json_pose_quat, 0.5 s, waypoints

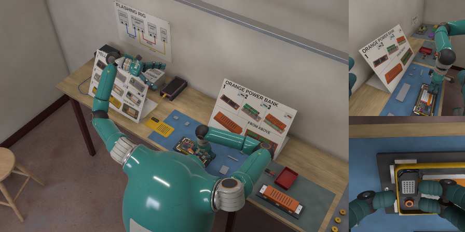R 364 15 32, 11 -2 -99, 12 99 0, 25, tips 0 -21 129, 12 21 131, -12 20 131. L 440 308 422, 24 -93 -30, -97 -24 -4, 126, tips 0 75 145, 12 -74 147, -12 -74 147. Base. Camera -651 -401 1609, 57 33 -75, 47 -88 -3
{"right": {"position": [0.364, 0.015, 0.032], "rotation": [0.057, 0.059, 0.997, -0.005], "gripper": 0.025, "thumb": [0.000, -0.021, 0.129], "index": [0.012, 0.021, 0.131], "middle": [-0.012, 0.020, 0.131]}, "left": {"position": [0.440, 0.308, 0.422], "rotation": [0.354, 0.625, -0.507, 0.476], "gripper": 0.126, "thumb": [0.000, 0.075, 0.145], "index": [0.012, -0.074, 0.147], "middle": [-0.012, -0.074, 0.147]}, "base": [0.000, 0.000, 0.000]}

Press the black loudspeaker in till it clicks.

{"right": {"position": [0.374, 0.001, 0.032], "rotation": [0.201, 0.022, 0.979, -0.010], "thumb": [0.000, -0.022, 0.129], "index": [0.012, 0.020, 0.131]}, "left": {"position": [0.439, 0.308, 0.422], "rotation": [0.353, 0.625, -0.506, 0.478]}, "base": [0.000, 0.001, 0.001]}
